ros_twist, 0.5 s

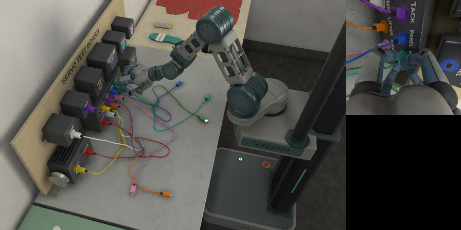R 678 40 939, 87 -2 -49, 33 -72 61, 8, tips 0 -19 154, 9 0 150, 0 7 150, -19 0 155. Base. Camera 223 992 1932, 15 -63 -76, -97 -24 1

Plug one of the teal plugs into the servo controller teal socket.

twist: {linear: {x: 0.012, y: 0.001, z: -0.001}, angular: {x: 0.00, y: 0.00, z: 0.00}}
gripper: {position: 0.000}
thumb: {thumb_x: 0.000, thumb_y: 0.000, thumb_z: 0.000}
index: {index_x: 0.000, index_y: 0.000, index_z: 0.000}
middle: {middle_x: 0.000, middle_y: 0.000, middle_z: 0.000}
ring: {ring_x: 0.000, ring_y: 0.000, ring_z: 0.000}
cmd_vel: {linear: {x: 0.000, y: 0.000}, angular: {z: 0.000}}
